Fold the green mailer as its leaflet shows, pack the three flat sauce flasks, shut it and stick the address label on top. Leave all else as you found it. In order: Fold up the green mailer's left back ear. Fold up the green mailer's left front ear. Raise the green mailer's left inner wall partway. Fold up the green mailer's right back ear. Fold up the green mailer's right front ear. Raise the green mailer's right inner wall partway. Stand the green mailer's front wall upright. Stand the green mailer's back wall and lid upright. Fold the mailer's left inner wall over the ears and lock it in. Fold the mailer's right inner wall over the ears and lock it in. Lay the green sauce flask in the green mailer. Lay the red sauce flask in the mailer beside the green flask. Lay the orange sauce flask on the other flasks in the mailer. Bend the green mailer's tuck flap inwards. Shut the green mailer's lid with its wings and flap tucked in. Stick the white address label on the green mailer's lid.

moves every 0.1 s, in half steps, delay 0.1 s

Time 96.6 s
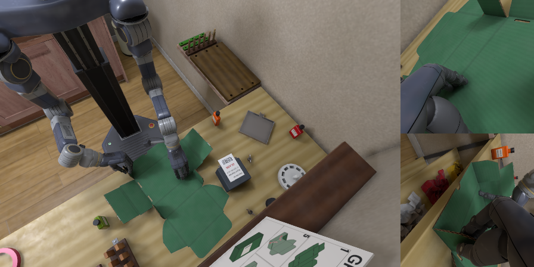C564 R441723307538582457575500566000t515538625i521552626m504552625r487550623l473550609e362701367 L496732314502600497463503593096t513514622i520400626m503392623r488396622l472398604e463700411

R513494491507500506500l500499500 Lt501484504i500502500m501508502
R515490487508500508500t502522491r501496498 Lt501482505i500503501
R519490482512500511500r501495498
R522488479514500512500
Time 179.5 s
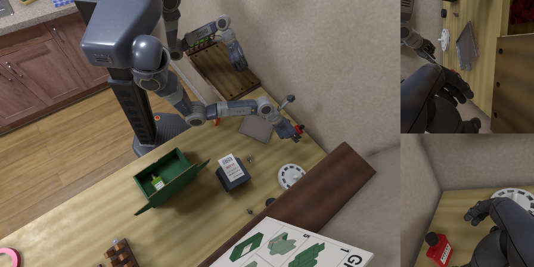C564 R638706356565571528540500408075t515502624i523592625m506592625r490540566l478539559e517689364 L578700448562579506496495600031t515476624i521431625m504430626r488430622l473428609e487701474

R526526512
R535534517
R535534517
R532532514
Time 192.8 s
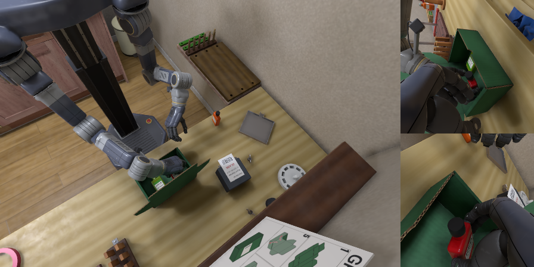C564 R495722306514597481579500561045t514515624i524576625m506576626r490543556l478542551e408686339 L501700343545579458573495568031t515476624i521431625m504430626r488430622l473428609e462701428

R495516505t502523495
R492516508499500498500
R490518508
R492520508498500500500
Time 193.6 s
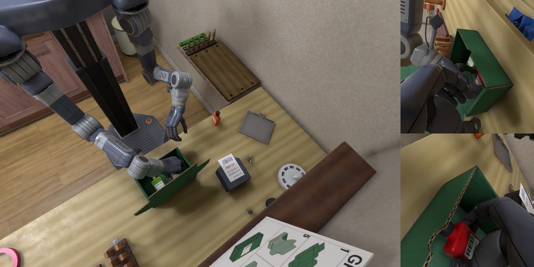C564 R494730308517596478579500561045t514515624i524575626m506575624r490543556l478542551e404690343 L501700343545579458573495568031t515476624i521431625m504430626r488430622l473428609e462701428

hold
Rt503518497i499492498m500493499
R495504503t501506500i500497500m500497500
R495504505t500499500i500501500m500501500
R495502505t500498500i500502500m500502500
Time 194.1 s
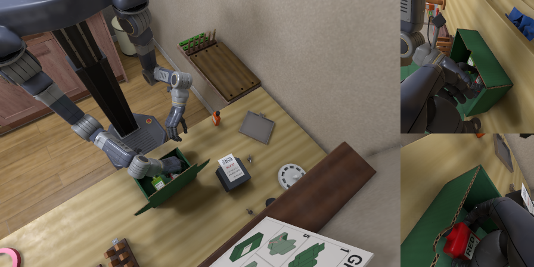C564 R494730308517596478579500561047t514513624i524576626m506576624r490543556l478542551e404690343 L501700343545579458573495568031t515476624i521431625m504430626r488430622l473428609e462701428

R495496503t500497500i500503500m500503500
R497484503t500497500i500504500m500504500
R500470502
R500458502t501499500i500503500r500498502l500499502
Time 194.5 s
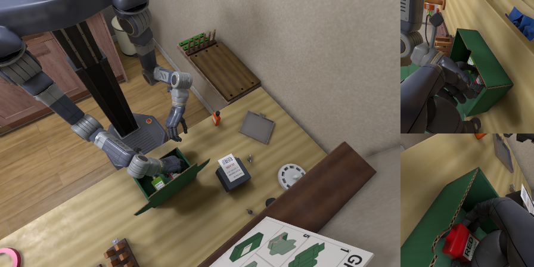C564 R493727308516596478579500561054t514510624i523580626m506579624r490543556l478542551e404690343 L501700343545579458573495568031t515476624i521431625m504430626r488430622l473428609e462701428

R498446501i500502500e513492499
R498436501m500502501r500499502
R497424503t500501500r500500504l500500501
R495416503t500501500r500499504l501497503
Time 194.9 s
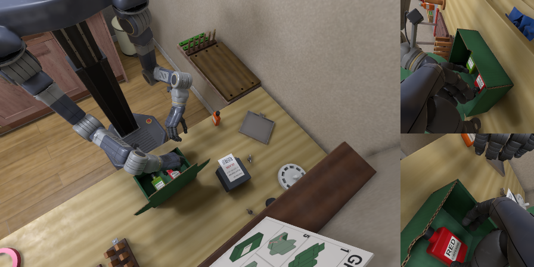C564 R493713309517596478579500561056t514510624i524582626m506581625r490541559l478541553e407688342 L501700343545579458573495568031t515476624i521431625m504430626r488430622l473428609e462700428

R495430503l501498504
R497452503t500501500r500500502l501499503
R497476503r500500502l501500502
Rr500500502l500500502
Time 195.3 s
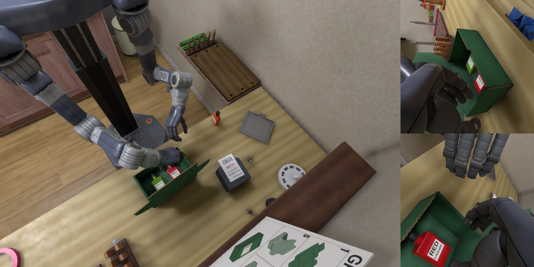C564 R493702309517596478579500561056t515511624i524582626m506582625r490541563l479539556e409686340 L501700343545579458573495568031t515476624i521431625m504430626r488430622l473428609e462700428

Rr500500502l500500502
Rr500500502l500500502
Rr500500502
Rl501500501
R498500500
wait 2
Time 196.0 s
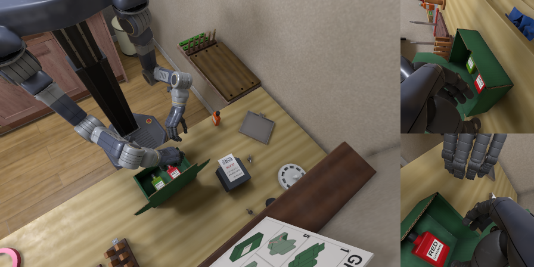C564 R493703309516596478579500561055t515511624i524582626m506582625r490541566l479539559e409686340 L501700343545579458573495568031t515476624i521431625m504430626r488430622l473428609e462700428

hold
Lt500501501i500498501
Lt500508502i500489503m500494501r500505498l500501500
Lt500521502i501480502m500482502r501522485l503514496
Lt501530499i502471499m501471501r501528467l506530480
Lt501528496i502474496m502471498r502523453l506531462
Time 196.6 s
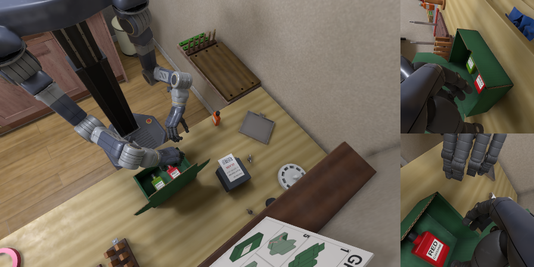C564 R493703309516596478579500561055t515511624i524582626m506582625r490541566l479539559e409686340 L501700343545579458573495568069t515495627i522410628m504413628r489451606l477444603e462700428

Lm502480497r500508463l502517461
Lt500508498m501491498r501502481l500504473
Lr501500496l500499487
Lr501500498l501500495
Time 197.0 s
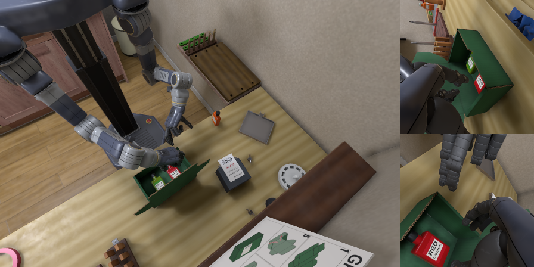C564 R493703309516596478579500561055t515511624i524582626m506582625r490541566l479539559e409686340 L501700343545579458573495568096t515513623i523398625m506394625r490461570l478461562e462700428

Lr500499496l501500497
hold
R485496501501506496500 L501498506497496503500t500492501i500506500m500509500r500500498
R465492500504514493500 L507500514493486511500t500488501i500510500m500513500
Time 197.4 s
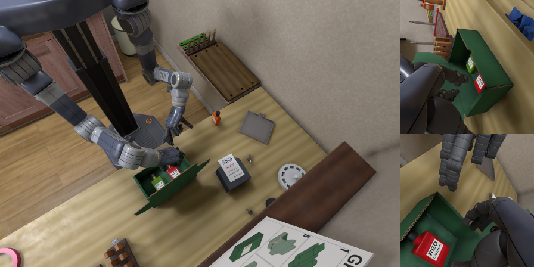C564 R492702309517596478580499560055t515511624i524582626m506582625r490541566l479539559e408687340 L502700343545579458573496569096t515511623i523398626m506396625r490460566l479461560e461701428

R438488499509524488500 L515502524487474521500t500488501m500512500
R412482497513536482500 L521502534478464530500t500487500i500509499m500512500
R396478495513544481500 L525502541475456533500t500487500i500511500m500512500
R394478497515544481500 L526502544475454535500t500487500i500512500m500512500
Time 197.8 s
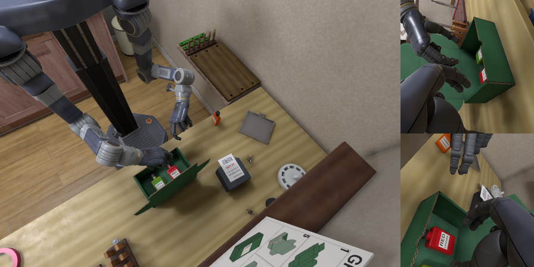C564 R475699308524595481591485538055t515511624i524582626m506582625r490541566l479539559e395696349 L506701350539581457551520584066t515494624i523413625m506413625r490460566l479461560e451701432

R394480497515544479500 L529504542474454537500t500495500i500502500m500502500
R396480495515546479500 L531506543474454537500t501481498i500509499m500508499r500500498l500499498
R396478495515546479500 L529506542476454537500t500497500i500504500m500504500r499500500l500499500
R394478497515544481500 L528504544476454537500t500497500i500503500m500503500
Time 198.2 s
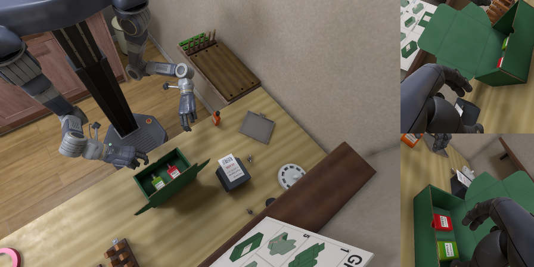C564 R452694307533593482594467502055t515511624i524582626m506582625r490541566l479539559e376701363 L512702359531583454511545588042t516479624i523423625m506422625r490460565l479461558e439699435

R394480497515544481500 L528504544475454535500t499505501i500500501m500500501r500500501l500500501
R396480497515546479500 L528506544475454535500
R410482499513540482500 L528506544474456537500t500502500m500501500
R432486500509530488500 L528506544474456537500
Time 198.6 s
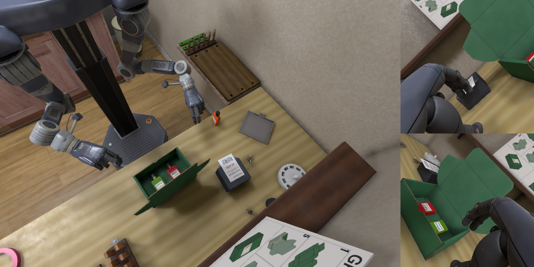C564 R431690307540589480584455469055t515511624i524582626m506582625r490541566l479539559e360698380 L519703368524581447467558574046t515483625i523423626m506422626r490460566l478461559e429696434

R457492500506518491500 L529506542476454537500
L528506544477454536500i500500499
L528506544477454536500e472488481
L527506542474454537500e477490478
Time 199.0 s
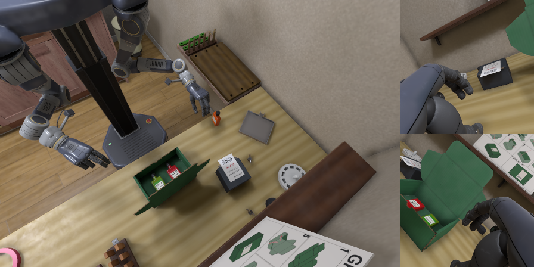C564 R425688306542588479579453461055t515511624i524582626m506582625r490541566l479539559e358697385 L525704377521577441429554545047t515484624i523423625m506422625r490460566l478461559e423694432

L527506542474454537500
L526506544476454537500
L526504544476454537500
L526506544474454537500
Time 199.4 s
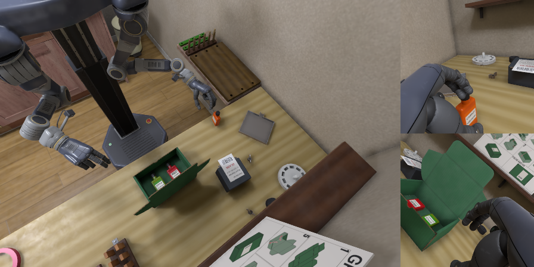C564 R425689306542588479579453461055t515511624i524582626m506582625r490541566l479539559e358697385 L531705386522572434407536507047t515484624i523423625m506422625r490460566l478461559e420693427

L526508544474454537500
L526506544474454537500
L523504539478460532500
L518502529484470525500
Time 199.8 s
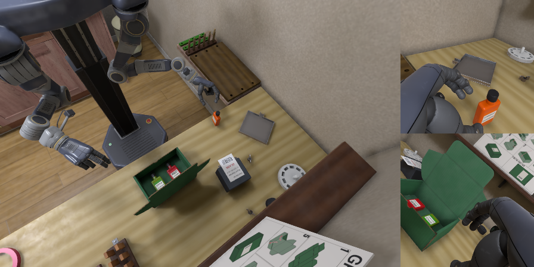C564 R425689306542588479579453461055t515511624i524582626m506582625r490541566l479539559e358697385 L537707395527566429404508472047t515484624i523423625m506422625r490460566l478461559e422693422

L510502519490480516500
L504500509
hold
hold
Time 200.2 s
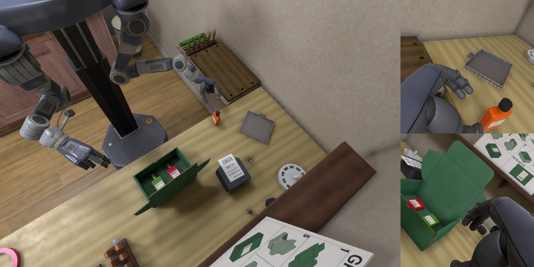C564 R425689306542588479579453461055t515511624i524582626m506582625r490541566l479539559e358697385 L539707397528564429407500463047t515484624i523423625m506422625r490460566l478461559e424694421

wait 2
L501508494500498500500
L504516483
L509526471500496500500
L513532464500496500500e505502495
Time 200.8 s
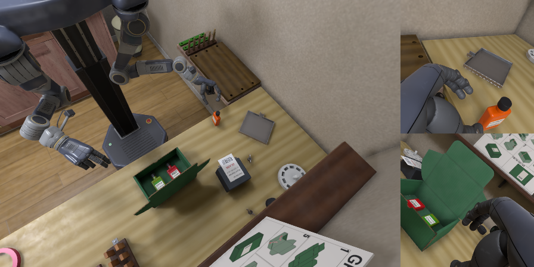C564 R425689306542588479579453461055t515511624i524582626m506582625r490541566l479539559e358697385 L539709394529564429407500462047t515484624i523423625m506422625r490460566l478461559e424694422

L515532465
L514530468500498500500
L513528470
L513524472
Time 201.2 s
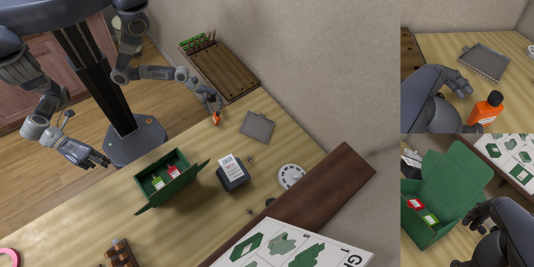C564 R425689306542588479579453461055t515511624i524582626m506582625r490541566l479539559e358697385 L543717386530565430408500460047t515484624i523423625m506422625r490460566l478461559e426695422

L509518480
L505512487
L501506494
hold
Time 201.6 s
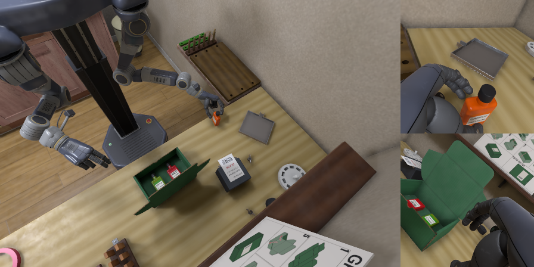C564 R426689306542588479579453461055t515511624i524582626m506582625r490541566l479539559e358697385 L545721382530565430408500460047t515484624i523423625m506422625r490460566l478461559e428696422

hold
Lt500496500i500503500m500504500
Lt500495500i500504500m500505500
Lt500495500i500504500m500505500
Lt500496500i500504500m500505500
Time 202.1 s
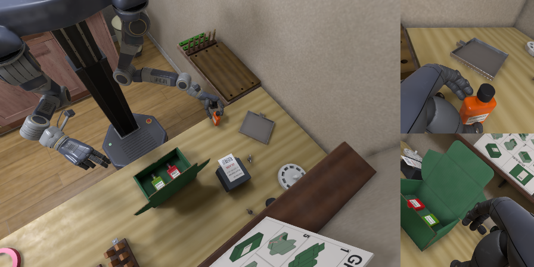C564 R425689306542588479579453461055t515511624i524582626m506582625r490541566l479539559e358697385 L545721382530565430408500460040t515481624i523426625m506426625r490460566l478461559e428696422

Lt500496500i500504500m500505500
Lt500496500i500504500m500505500
Lt500496500i500504500m500505500
Lt500496500i500504500m500505500
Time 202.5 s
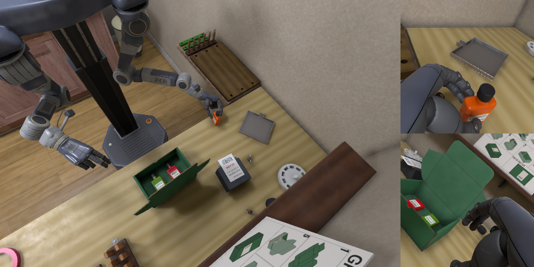C564 R425689306542588479579453461055t515511624i524582626m506582625r490541566l479539559e358697385 L545721382530565430408500460030t515476624i523431625m506432625r490460566l478461559e428696422

Lt500496500i500504500m500505500
Lt500496500i500504500m500505500
Lt500495500i500504500m500505500
Lt499500500i500504500m501500500
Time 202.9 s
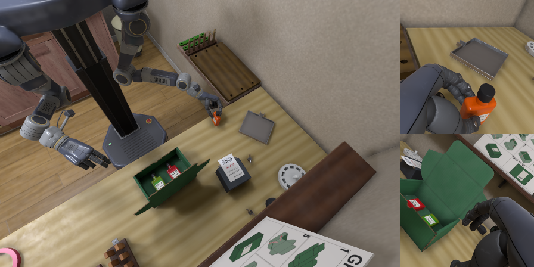C564 R425689306542588479579453461055t515511624i524582626m506582625r490541566l479539559e358697385 L545721382530565430408500460022t515473625i523436625m506437626r490460566l478461559e428696422

Li500504500m500499499
Lt500500499i500502500
Lt501489497i500502499m499506498r500500499
Lt502480495i499505498m500510497r500500497l501500497
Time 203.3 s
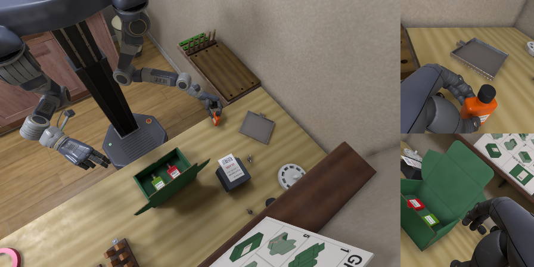C564 R425689306542588479579453461055t515511624i524582626m506582625r490541566l479539559e358697385 L545721382530565430408500460021t515473624i523438625m506437625r490460566l478461559e428696422

Lt502475493i499509497m500512496
Lt502478493r500500497
Li499510497m499512495r500500497l501500498
Ll501500498
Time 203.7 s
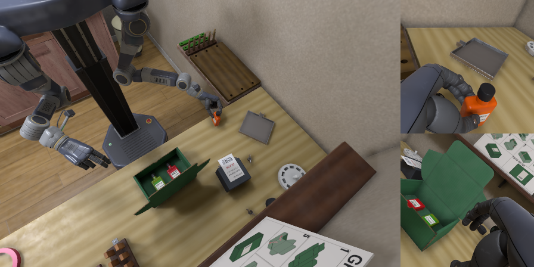C564 R425689306542588479579453461055t515511624i524582626m506582625r490541566l479539559e358697385 L545721382530565430408500460018t516470624i524438625m507438625r490460562l479461556e428696422

Lr500500497l500500498
L498498501r500500497l500500498
L498488501
L500470502r500499497l500499498
L500440502
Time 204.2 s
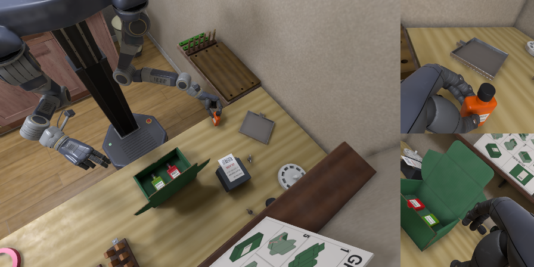C564 R426689306542588479579453461055t515511624i524582626m506582625r490541566l479539559e358697385 L545719382530565430408500460017t516470624i524438625m507438625r490460559l479460553e428696422

L498416500
L495408497501504496500r499499499l500499499
L488416489504512491500
L478442472509522482500
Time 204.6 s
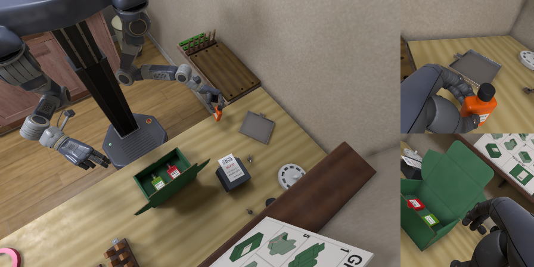C564 R426689306542588479579453461055t515511624i524582626m506582625r490541566l479539559e358697385 L544702381530565430407502462017t516470624i524438625m507438625r490459557l478459552e433698424

L469468457514534475500r500498499l500499499
L461486447518542469500
L458494444519546465500
L457498442519546464500
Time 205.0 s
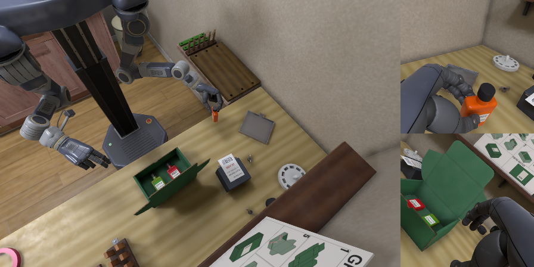C564 R426689306542588479579453461055t515511624i524582626m506582625r490541566l479539559e358697385 L537696371524568431403524489017t516470624i524438625m507438625r490457556l478458551e429697427

L457500442522546462500e493498519
L457500442522548462500e505502520
L455500440521548464500e518506521
L455500440521548464500
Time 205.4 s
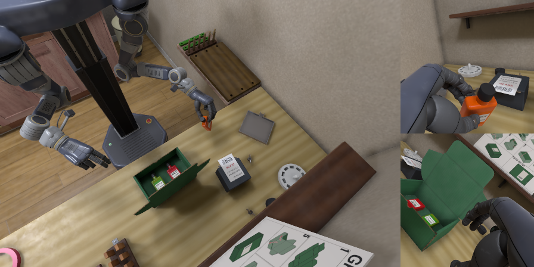C564 R425689306542588479579453461055t515511624i524582626m506582625r490541566l479539559e358697385 L527696358520573434417548528017t516470624i524438625m507438625r490457556l478458551e430697432

L455498442521548464500
L455498442521548464500
L455498440522548462500
L455500440519548464500
